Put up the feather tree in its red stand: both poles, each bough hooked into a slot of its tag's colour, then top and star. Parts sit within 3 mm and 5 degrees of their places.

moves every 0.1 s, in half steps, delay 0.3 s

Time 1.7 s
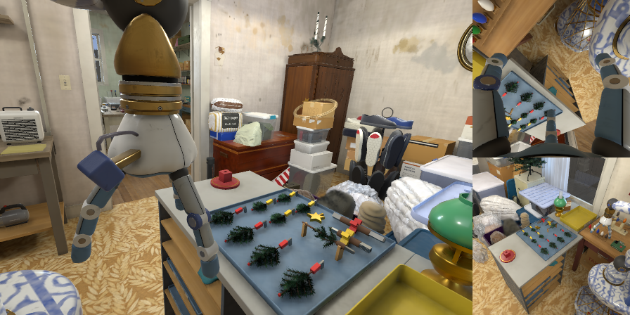C517 R478544312499600500418499558142t500418647i571541647m429541647e402468288

hold
R500494500
R500482500e500482500
R500466500e500464500
R500452500e500454500
R500446500e500456500
R500450500e500456500
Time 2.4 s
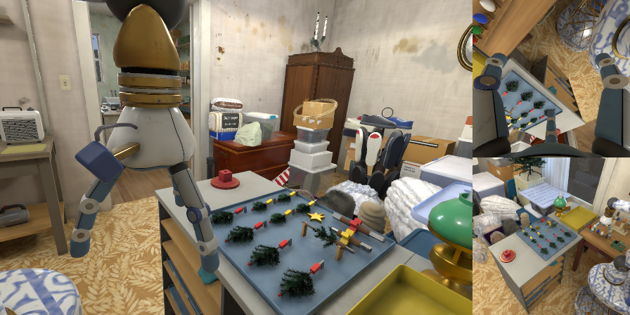C517 R478541312499600500418499558142t500418647i571541647m429541647e402467287

R500454500e500456500
R500458500e500456500
R500458500e500456500
R500464500e501456502
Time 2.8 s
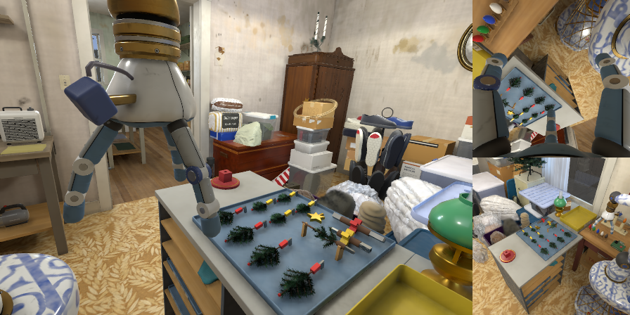C517 R478531312499600500418499558142t500418647i571541647m429541647e402457287

R500478500e502464503
hold
hold
hold
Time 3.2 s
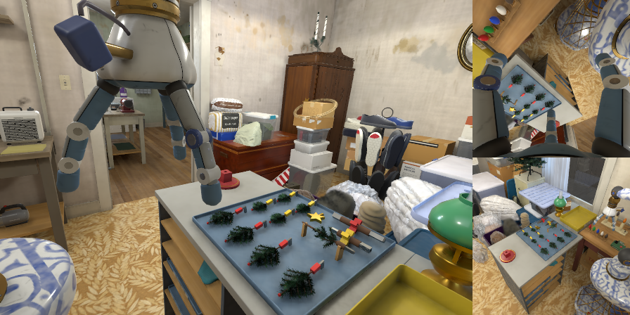C517 R478522312499600500418499558142t500418647i571541647m429541647e402448287

hold
hold
B502500499
B507501495
B514502488
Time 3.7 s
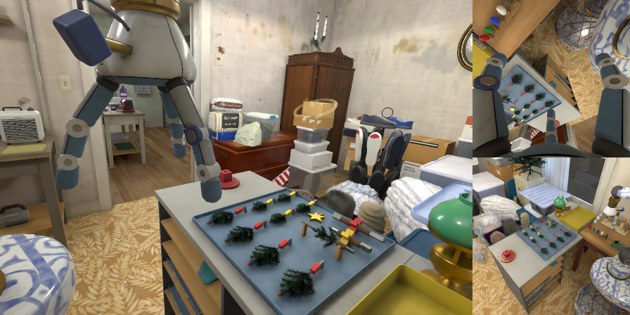C517 R478522312499600500418499558142t500418647i571541647m429541647e402446288

B522502482
B530503477
B536503472
B541504468
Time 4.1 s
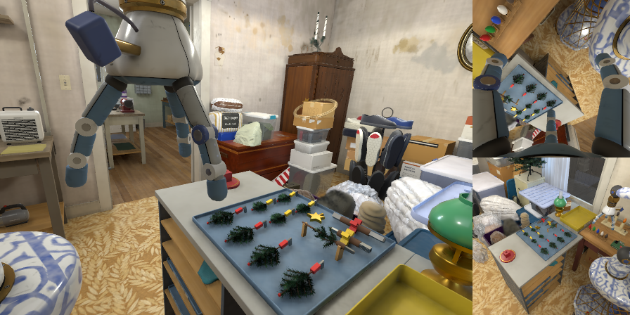C517 R480522313499600500420499560142t500418647i571541647m429541647e403446290

B544504465
B547504463
B549504462
B550504462
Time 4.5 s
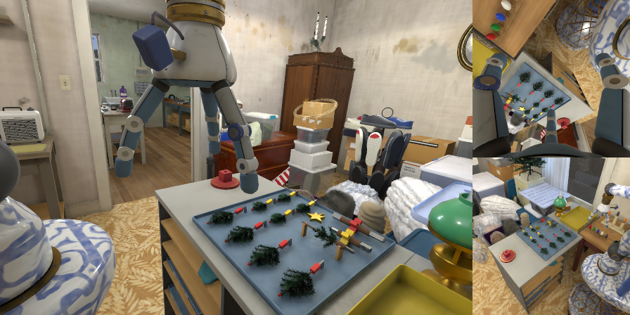C517 R490522319499600500425499566142t500418647i571541647m429541647e411446302

B548504463
B545503464
B540503468
B536503472
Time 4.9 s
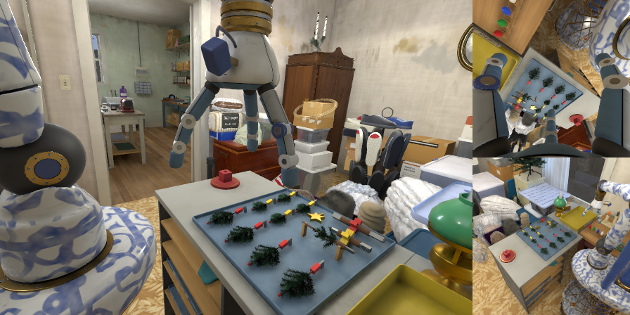C517 R503522327499600500433499574142t500418647i571541647m429541647e422446317

B530503476
B523503481
B516502488
B508501494
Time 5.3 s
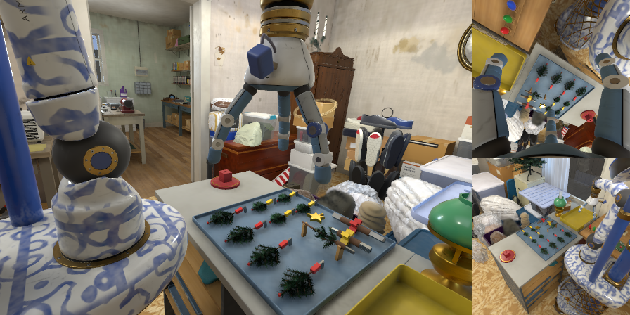C517 R515522331499600500440499580142t500418647i571541647m429541647e434446330

hold
hold
hold
hold
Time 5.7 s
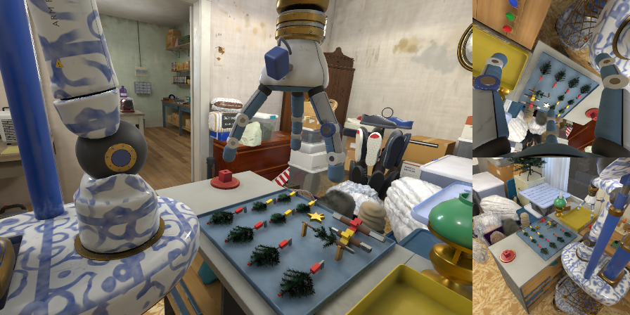C517 R519522332499600500442499582142t500418647i571541647m429541647e439446335

hold
hold
R513510511500506500500t500504500i497498500m503498500
R529522526503512500500t500509500i492495500m508495500
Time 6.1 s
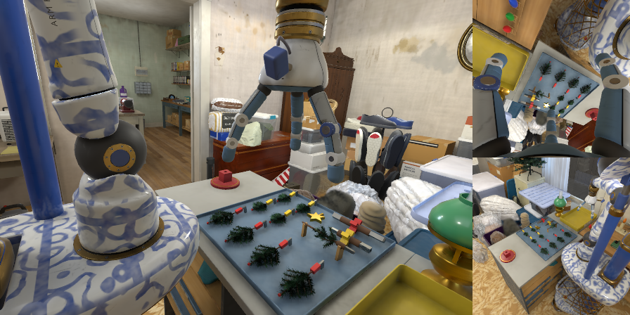C517 R519522332499600501442499582142t500418647i571541647m429541647e439446334

R549538548504522502500t500512500i490494500m510494500
R565550564504530502500t500510500i491495500m509495500
R575558574506536501500t500507500i491495500m509495500
R577562578506538501500t500506500i491495500m509495500
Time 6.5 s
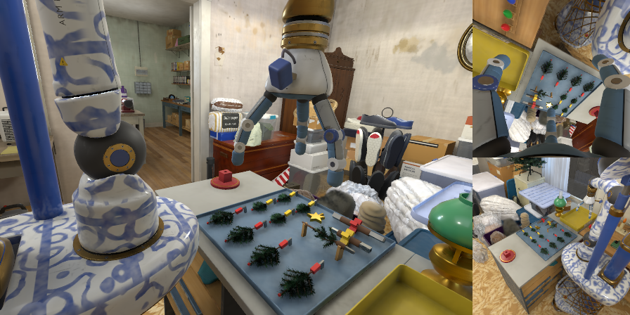C517 R523525335499600502448498585134t500425647i565537647m435537647e442445337

R577562578506540501500t500505500i491495500m509495500
R577562578504540499500t500506500i491495500m509495500
R577562578504540499500t500507500i491495500m509495500
R577560578506542498500t500508500i491495500m509495500
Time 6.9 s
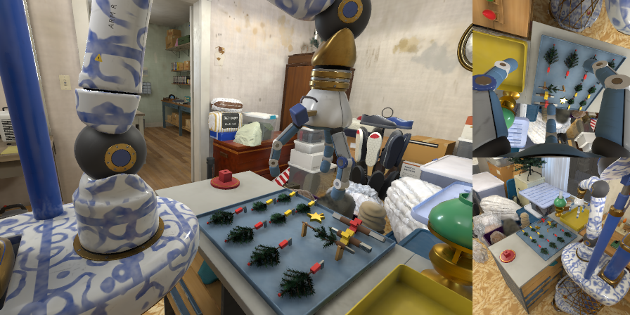C517 R536536349497600505468495595113t500434647i555532647m445532647e462446352

R578562579505542497500t500508500i490494500m510494500
R577562580505542497500t500508500i491494500m509495500e567554563
R577562580505542497500t500508500i496498500m504498500e563560561
R578562579505542497500t500508500i496498500m504498500e561564555
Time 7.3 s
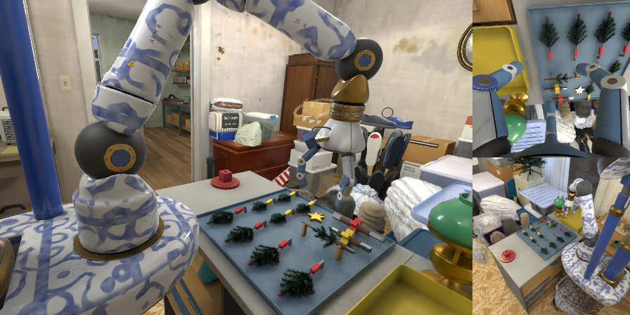C517 R552549365498600508497492600092t500442647i545526647m455526647e480453367

R577562578507542495500t500509500e556566548
R576562579507542495500t500506499i489494498m511494498e552570546
R577562580507542493500t500501500i499499500m501499500e549574544
R577562580507542493500t500502500e545580539
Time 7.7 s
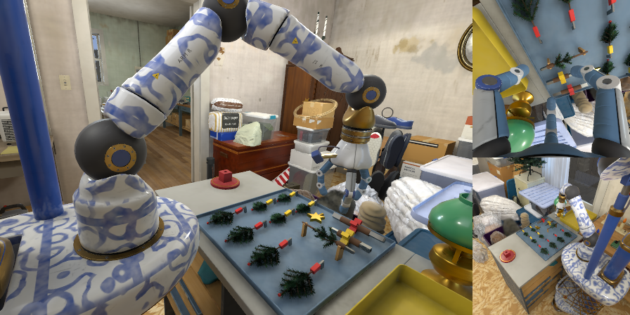C517 R570563383502599510530490595072t500453647i537521647m463522647e494466380

R574562580507542493500e542584534
R574562580509542491500i502501500m498501500e541590530
R572562577510540490500
R568558572510538490500
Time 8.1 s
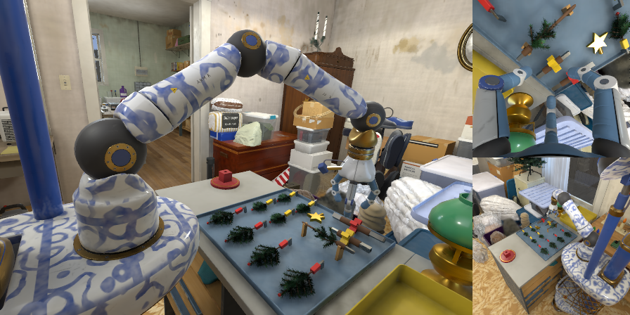C517 R586577400508599512557486581065t500458647i534520647m466520647e505482389

R551542554509530491500
R533526536505520494500
R516510518504510495500
hold
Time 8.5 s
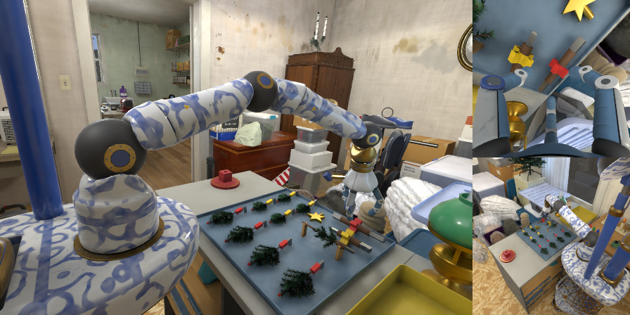C517 R601589415516598513576479561065t500459647i535520647m465520647e513502394

hold
hold
hold
R501506502
